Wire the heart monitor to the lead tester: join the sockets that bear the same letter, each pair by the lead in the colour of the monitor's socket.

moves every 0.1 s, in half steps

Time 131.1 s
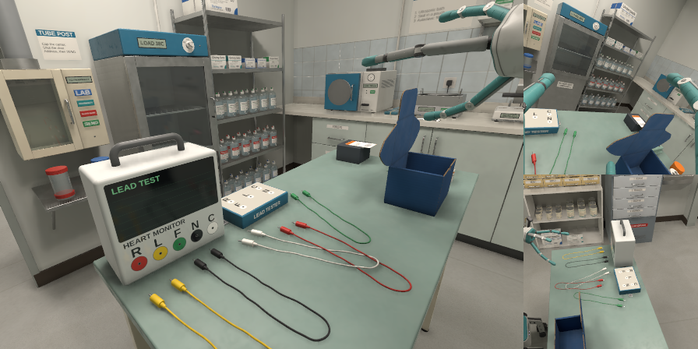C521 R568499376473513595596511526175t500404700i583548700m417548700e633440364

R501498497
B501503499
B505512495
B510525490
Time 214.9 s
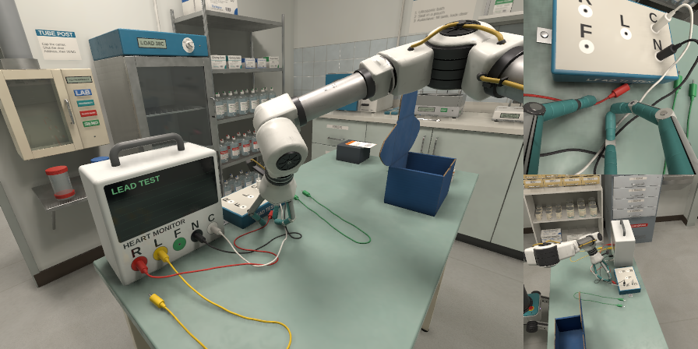C521 R506592407497584554595487527018t500467701i506503699m494503700e589495382

R532500468493500497500t500485500e518494503
R523502466495500496500t500491498
R517504470t500494496
Rt500501497
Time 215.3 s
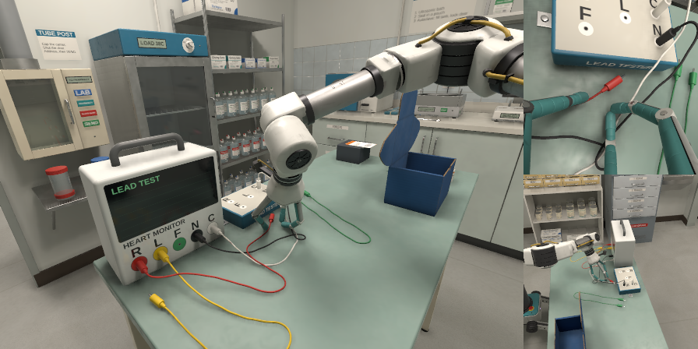C521 R510592402497585552595486527025t500457698i506503699m494503700e592493382

R504502488t500509497
Rt500513499
R501498494t500511500
Rt500505500
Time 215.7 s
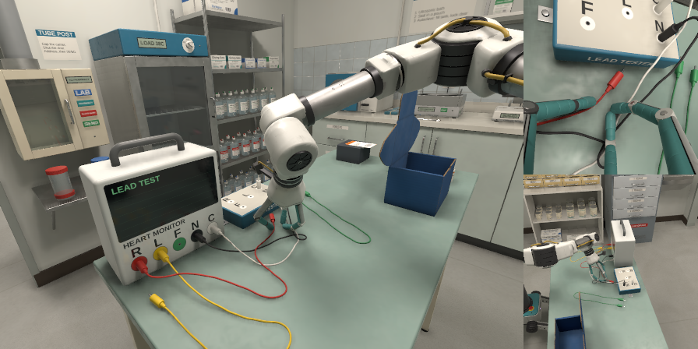C521 R511593402498586552595486527016t500470697i506503699m494503700e592493382

hold
hold
hold
R492496503498516504500
R483494511495528508500
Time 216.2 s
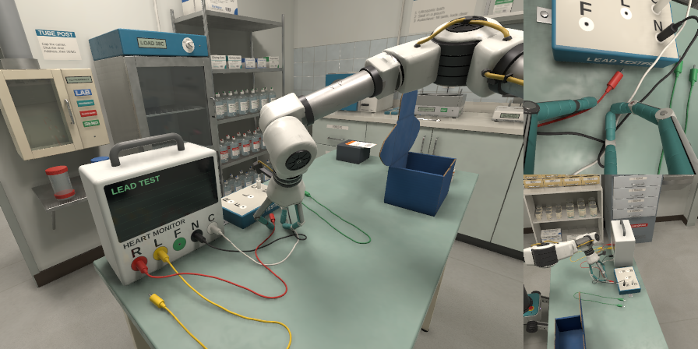C521 R510592402499586551596487524016t500471697i506503699m494503700e591493382

R481494526495532508500
R483498540497526507500
R490502544498516504500
R494506542
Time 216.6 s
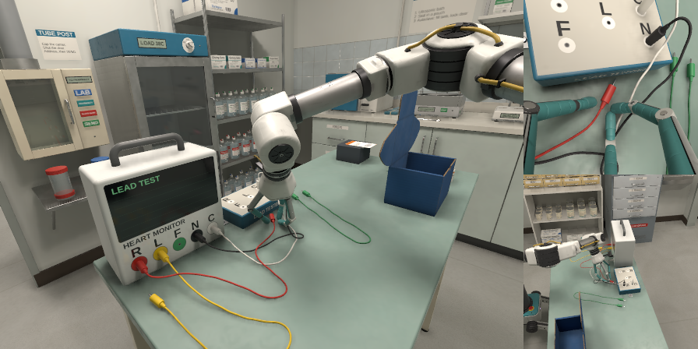C521 R508592408503587549599490511016t500471697i506503699m494503700e588496382

R497506528
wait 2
R500500500m498501501
hold
Rm496501502
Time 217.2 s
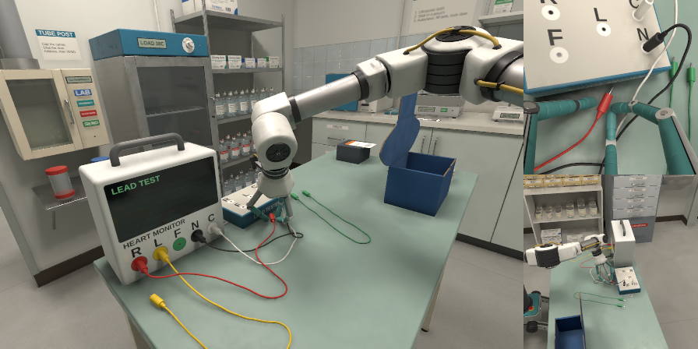C521 R507593411503587549599491510015t500471697i506503699m495503699e588497382

Rt500500503i495498500m503498501
hold
Ri495498500m504497500
Rt500503501i493497499m506497499
R501502502t500504501
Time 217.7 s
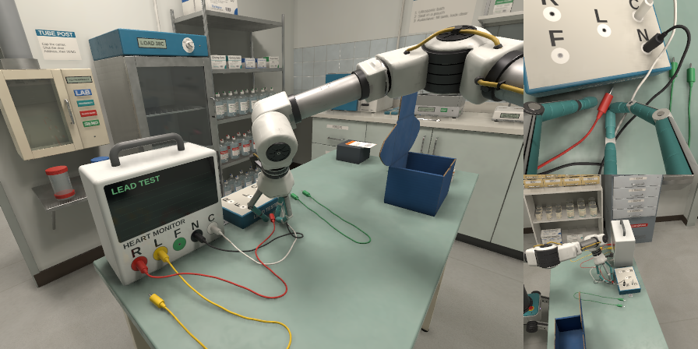C521 R507593411503587549599491510012t500472699i505501701m496501701e588497382

hold
R503504501t500505500
Rt500506500
hold
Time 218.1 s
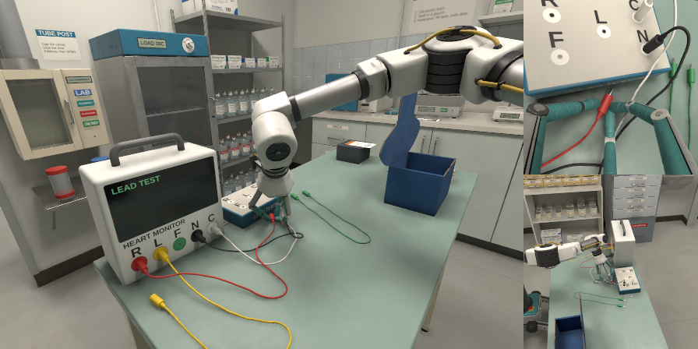C521 R507593411503587549599491510009t500477700i505501701m496501701e588497382

Rt500506498i487495494m511495495
Rt500519493i471486485m527486486
Rt500530488i458478474m540478475
Rt500532487i455477471m543477472
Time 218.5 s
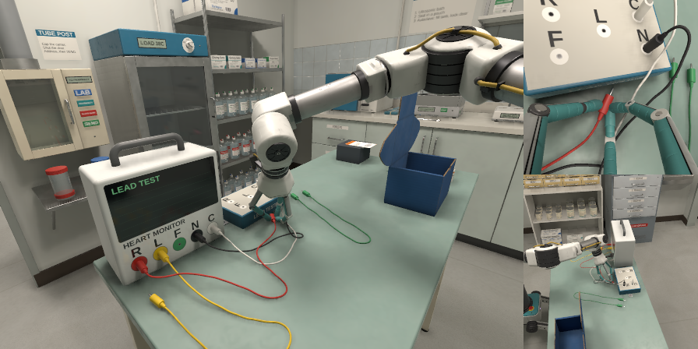C521 R507593411503587549599491510005t500480698i505500701m498500700e588497382

hold
hold
R505474490501494497500
R507446481501486494500
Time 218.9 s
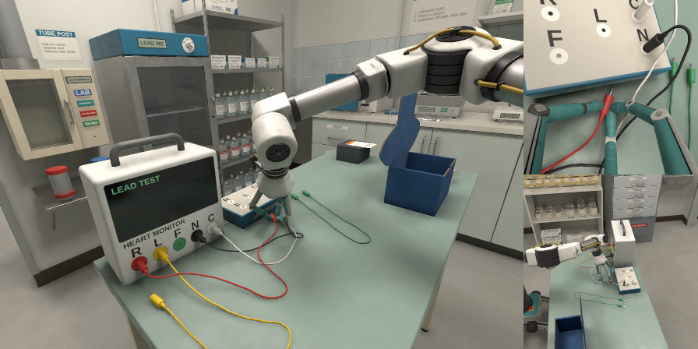C521 R507593411503587549599490510004t500482697i505500701m498501700e588497382

R506420475504470488500t500526490i458478474m538478475
R504410473509452480500t500520494i466482481m531482482
R493418481516428466500e513448483
R485430491521408456500
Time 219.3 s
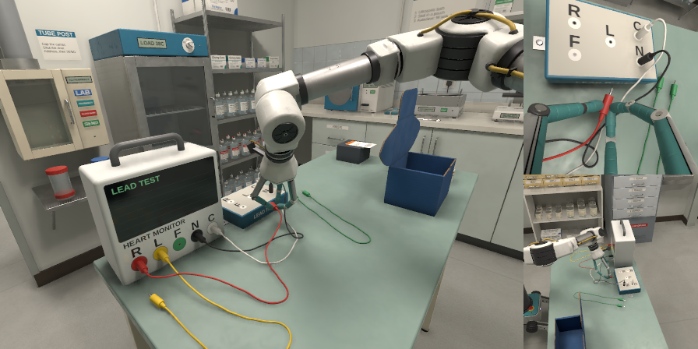C521 R508580408500585553593481532004t500481698i505500701m498501700e592490381

R479440497526394448500t500521493
R478444502527388445500
R479446504527386445500t500524492i462480478m535480479
R479446504528386444500t500527490i458478475m539478476e540474496
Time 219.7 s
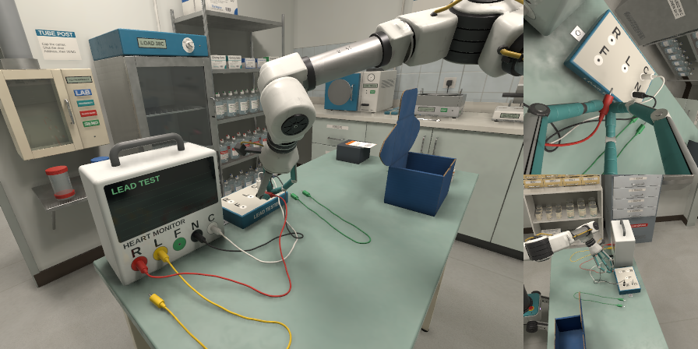C521 R504571409489578561550451571004t500481698i505500701m498501700e595483378

R475450506530386443500t500530488i455477471m542476472e537476495
R472454508534388442500e538494504
R464464511540392439500e523504507
R456474514546398438500
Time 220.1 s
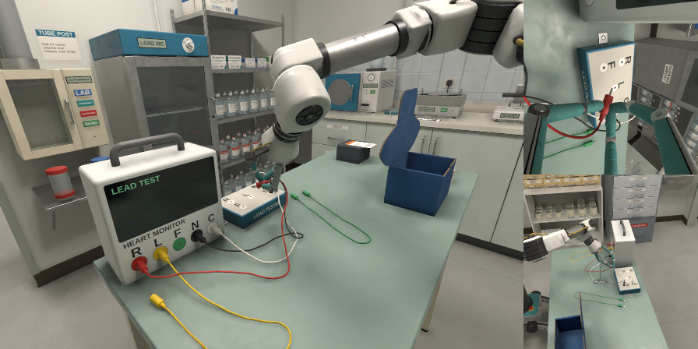C521 R498563411474573563484432572004t500482697i505500701m498501700e600481378

R449486516555402434500
R442492518561404435500t500526490i458478474m538478475e477510501
R441494519565406435500t500520494i466482481m531482482e477510501
R441496523565408435500e484522508
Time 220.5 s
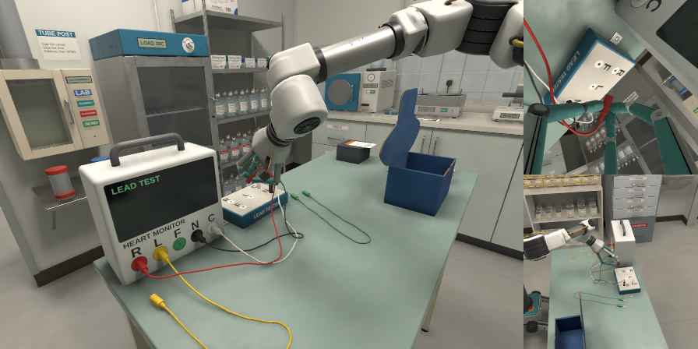C521 R489561414463564568431432526004t500481697i505500701m498501700e597481378

R442496525567408434500e490516506
R443498522566408436500t500521493
R447504522562414441500
R455514519555426448500
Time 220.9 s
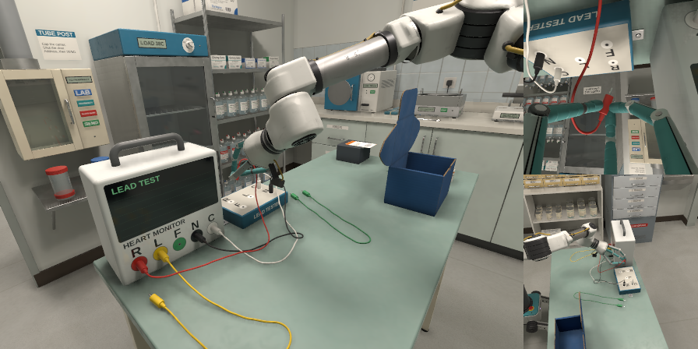C521 R479561418450554567414463466004t500481698i505500701m498501700e596482378

R468536513545442459500
R481558507533460470500
R490572504523474481500
R496568500517482487500
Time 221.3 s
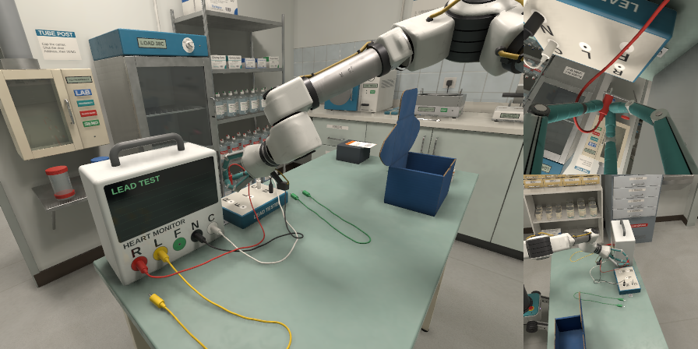C521 R474568420442551564422490438004t500481698i505500701m498501700e592483378

R498548497
R501524497
hold
hold
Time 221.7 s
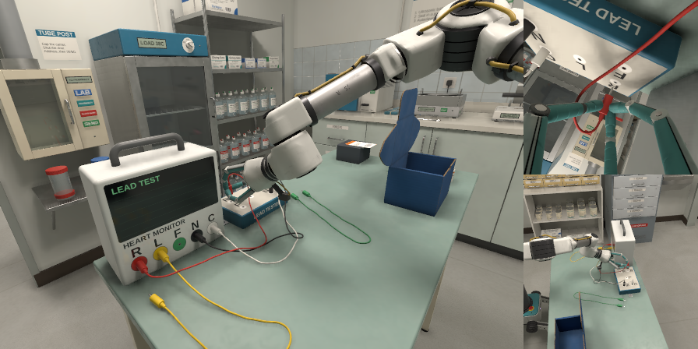C521 R473574420441550563425495434004t500481698i505500701m498501700e590486379

hold
R502500499496500505500
R503504501493500507500
R503512501492500510500
R502516499
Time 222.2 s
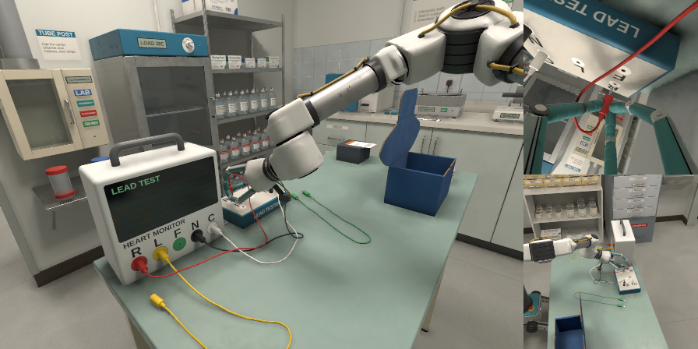C521 R474575421440550562425491434004t500481698i505500701m498501700e592488380

R501520497
R501518497500500500500
R501512497
hold
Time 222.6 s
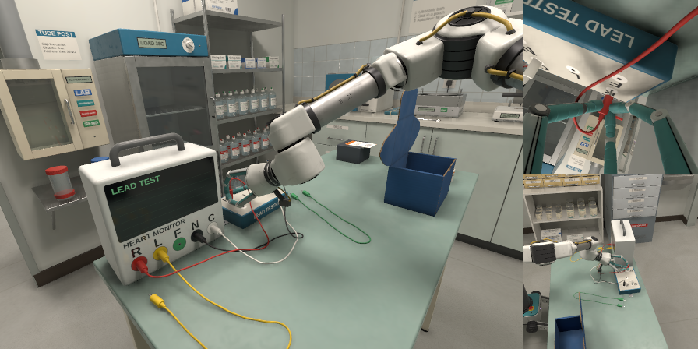C521 R474578421439550562425489434004t500481698i504500701m498501700e592490381

Rt500524492i462480478m536480479
R501506497t500527490i459478475m539478476
Rt500530488i455476471m543476472
hold
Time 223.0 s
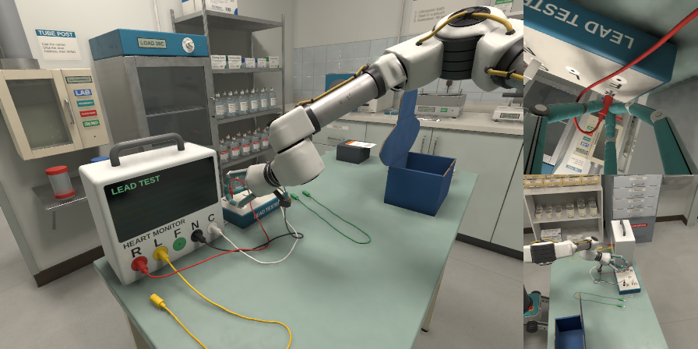C521 R474578421439550562425490434004t500482697i504500701m498501700e592490381

R501510497
R501520497i456476471
R502528496
R502532496
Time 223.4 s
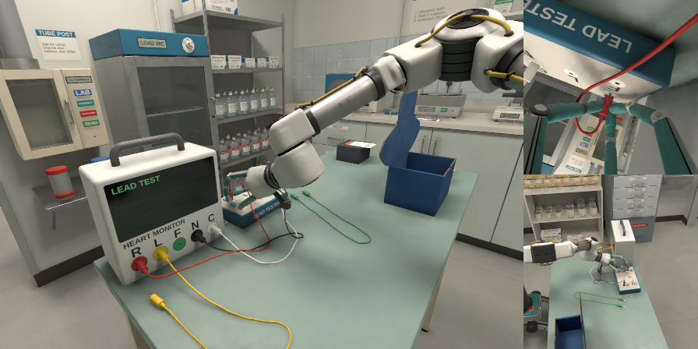C521 R473580421439549562425490434003t500483697i503501701m497502701e591491381

R502526496
hold
R502516499
R502504499
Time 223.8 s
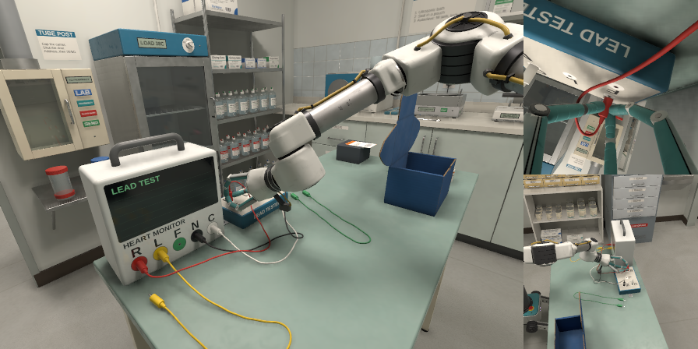C521 R474580421439549562425490434003t500484696i501502700m495502702e591492381

R500498500t500526490i459475472
Rt500527490m545474470
Ri458475471
R501500497
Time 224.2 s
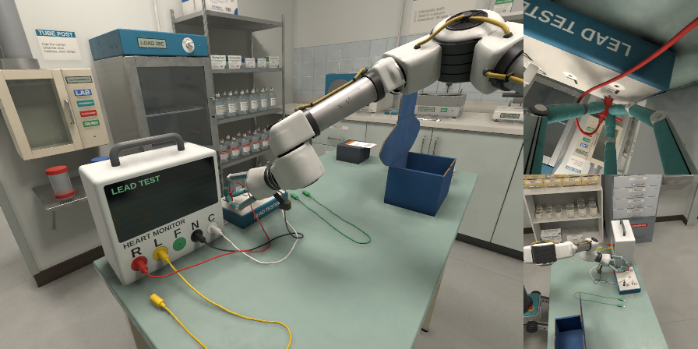C521 R474580421439550562425490434003t500484696i502501701m496502702e591492381

hold
hold
Rt500488504i504502499m499501498
Rt500486504
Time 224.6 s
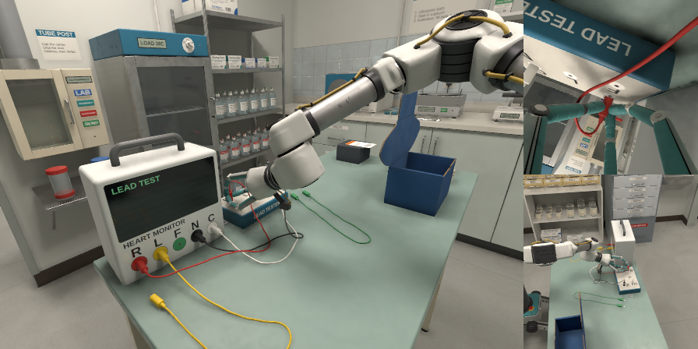C521 R474580421439550562425490434004t500482697i502501700m495502701e591491381

Rt500484504
Rt500492502
Rt500502500
Rt500507499
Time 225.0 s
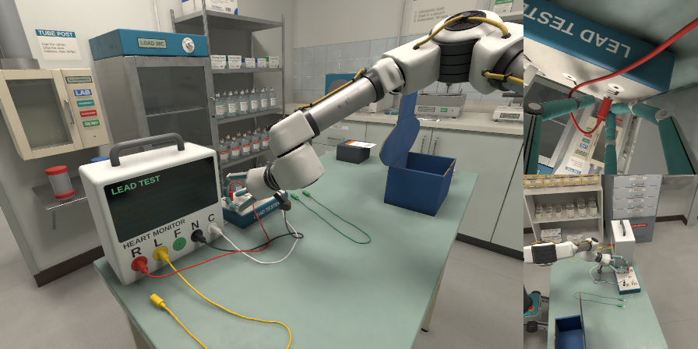C521 R474581421439550562425490434017t500469701i506503700m494503700e591491381

Rt500507499
hold
hold
hold
R499482498t500506500i495498500m505497500
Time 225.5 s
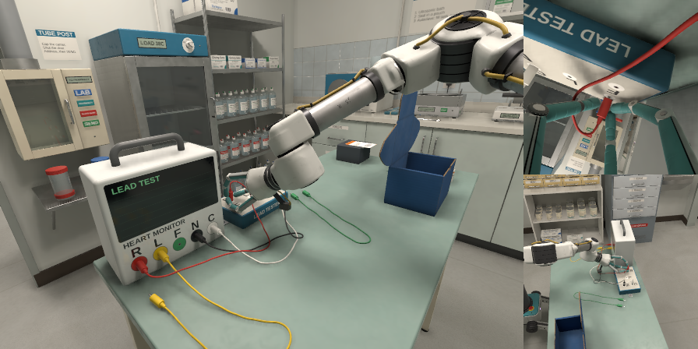C521 R474581421439550562425490434013t500475700i506503700m494503700e591491381

R498468497
R496462498t500506500i495497500m506497500
R499466498t500503499i496498498m504498498
R500478500t500510497i487493494m513493494
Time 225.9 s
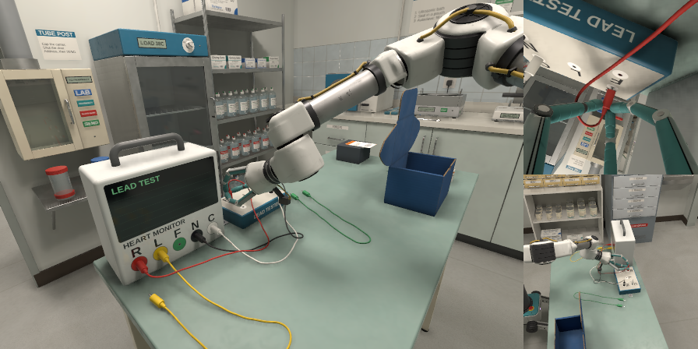C521 R473576421439550562425490434007t500480700i506502701m496502701e592489380

R504488502t500516494i478489489m521489489
Rt500511497i481491492m518491492
R504502500t500505499i486495495m515494494
R502510499t500502500i489496496m513496495
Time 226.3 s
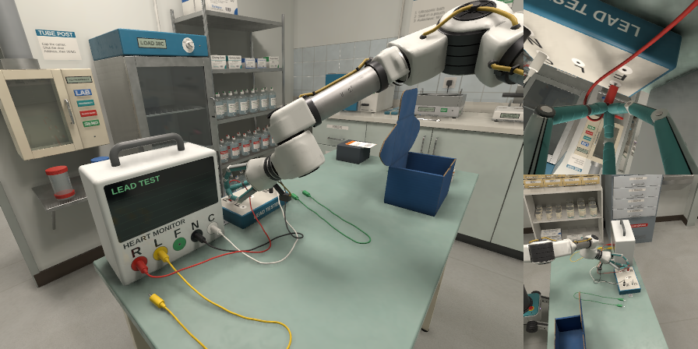C521 R474575421439550562425490434001t500488698i503499700m496499700e593488380

R502518496
R502526496
R502534496i490496496
R504540495
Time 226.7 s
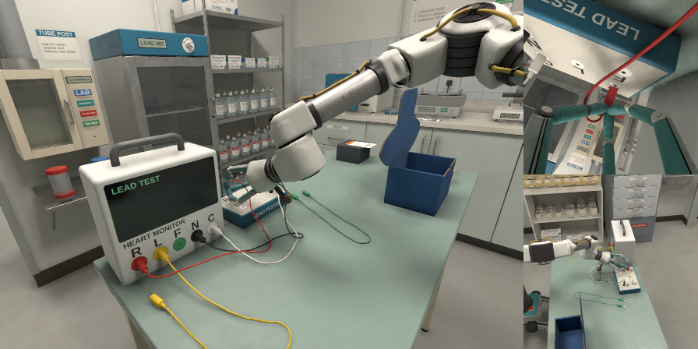C521 R474576421439549562425490434000t500488697i501500699m494500701e593489381

R504546495t500502500i490495496m516494494
R501544497t500503499i488494495m518494493
R498532501t500503499i487492494m519493492
R499518503t500500501i490494496m516494494
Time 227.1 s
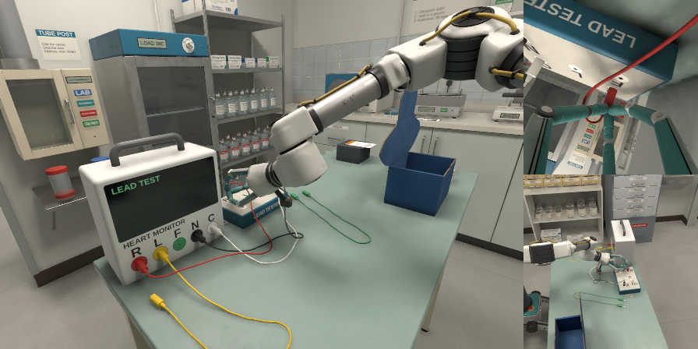C521 R474577421438548563425490434000t500490696i501501699m494500701e592491381

R500504500t500501500i489493495m517494493
R500500500t500503500i488493494m519493492
Rt500504500i486492494m520492492
Rt500505499i485491493m521491491
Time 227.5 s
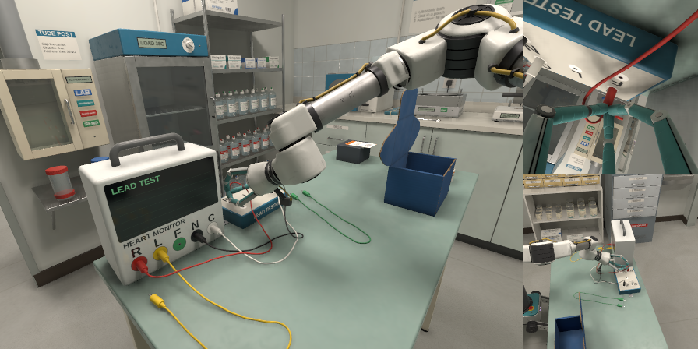C521 R474577421439549562425490434000t500490697i501500699m494500701e592490381

Rt500506498i483491492m523491490
Rt500507498i482490491m524490489
Rt500508497i481489490m525489488
R500502500t500495499i504503500m501503499
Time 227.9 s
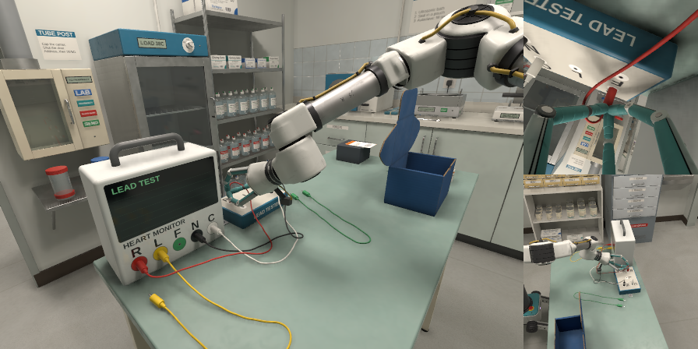C521 R474577421439550562425490434000t500490697i501500699m494500701e593490381

Rt500496499
Rt500496499
Rt500493501m502501499
Rt500491502i503500501
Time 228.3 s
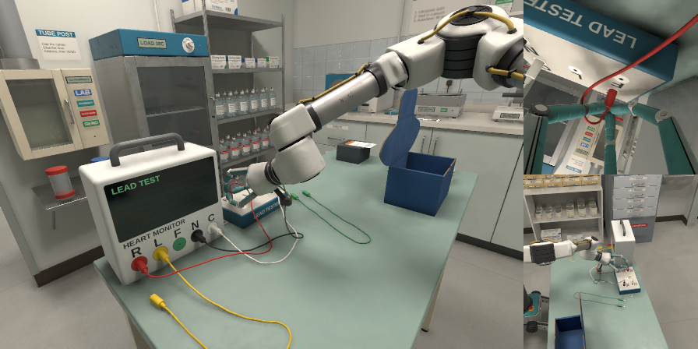C521 R474578421439550562425490434006t500484696i505504699m494503700e593490381

Rt500490502
Rt500491501i503499501
Rt500492501i501498501
Rt500494500i499498500
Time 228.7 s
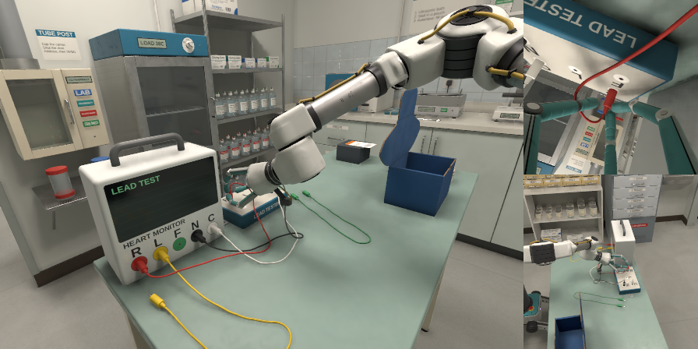C521 R474578421439550562425490434016t500472698i508503700m494503700e593490381

Ri497498499
Ri495499498
Ri494500497
Ri494500497
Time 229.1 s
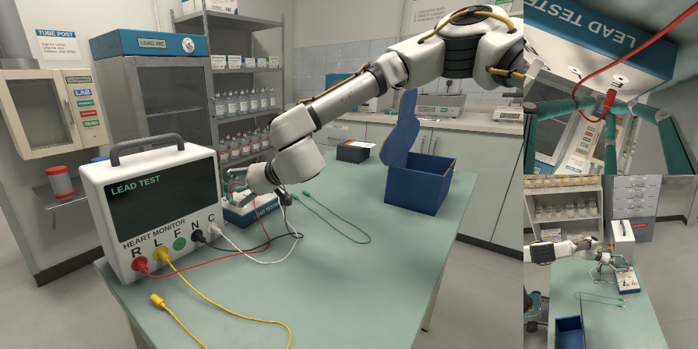C521 R474578421439550562425490434016t500469697i504503699m494503700e593490381

Ri496500498
R502494496t500498501i501500500
R506476487t500496502i502500501
R515454471497504502500
R523442440483514511500
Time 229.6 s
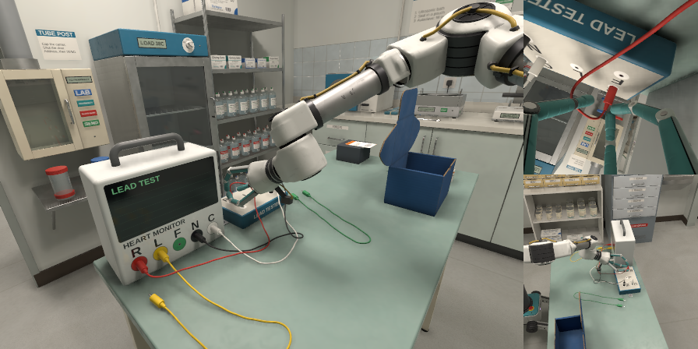C521 R475575420439550562425489435019t500466699i505503699m493503700e594488380

R531442404467528523500t500499500
R539454368447544536500
R543462344434558545500e514494500
R546466331425564550500
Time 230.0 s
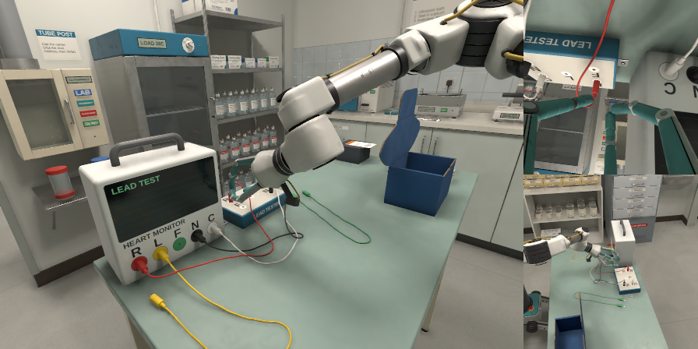C521 R481568402443555561418463456020t500465699i506503699m494503700e598485380

R547470328423568551500
R540478332423570551500
R530488339423574551500
R513504349425580550500e430518490
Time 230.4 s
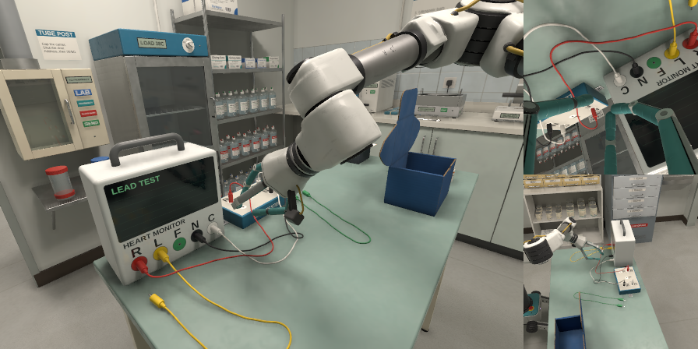C521 R488564375448564556427432510020t500465699i506503699m494503700e595485380

R500516358425586550500e409526484
R489526367426592547500e397534480
R481532373426594547500
R477534377427596546500
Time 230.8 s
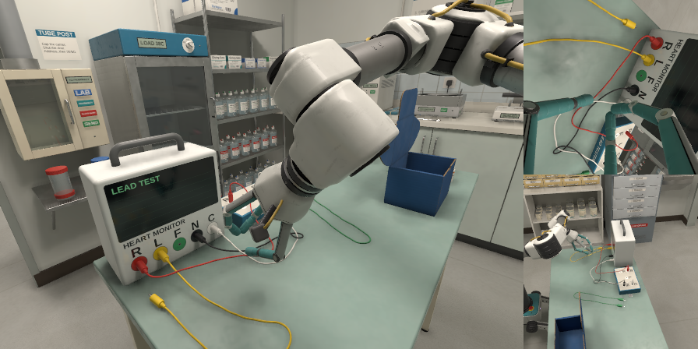C521 R488569353456574551465434566020t500465699i506503699m494503700e580489376

R472536385429594545500
R453540404433592543500
R430544431438588540500
R401550468445582533500
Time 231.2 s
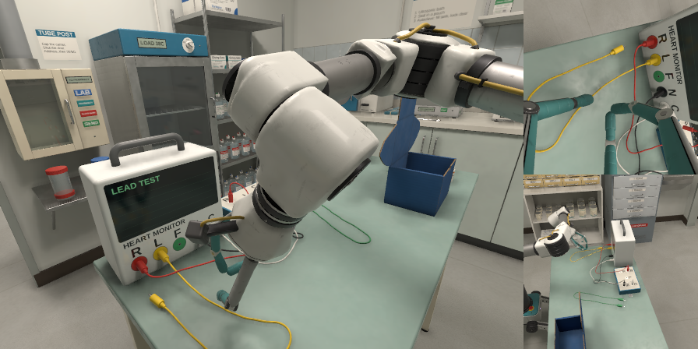C521 R482576336461582542520463591020t500465699i506503699m494503700e565499373

R384550496455574526500
R390544510465558520500
R411534514476542515500
R447520510
